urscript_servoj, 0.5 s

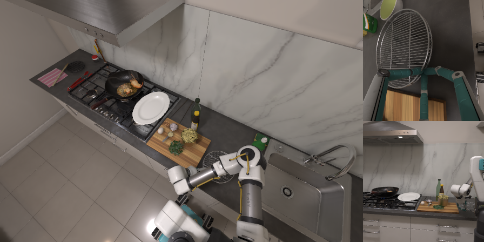R joints 92 -19 -126 124 68 -99 -1, 333 97 26, 56 -32 -77, -66 39 -64, 0, tips 0 -8 197, 3 4 199, -3 4 199. Torso joints 465. Base. Camera 32 42 1072, 42 34 -84, 63 -78 0
servoj([1.6000, -0.3395, -2.2045, 2.1614, 1.1786, -1.7325, -0.0150])
rq_move(255)
set_thumb([0.000, -0.008, 0.197])
set_index([0.003, 0.004, 0.199])
set_middle([-0.003, 0.004, 0.199])
set_torso([0.465])
set_base([0.000, 0.000, 0.0000])

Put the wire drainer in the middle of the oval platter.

servoj([1.7119, -0.3078, -2.0287, 2.2389, 1.3182, -1.8356, -0.0459])
rq_move(161)
set_thumb([0.000, 0.026, 0.181])
set_index([-0.039, -0.023, 0.169])
set_middle([0.039, -0.022, 0.169])
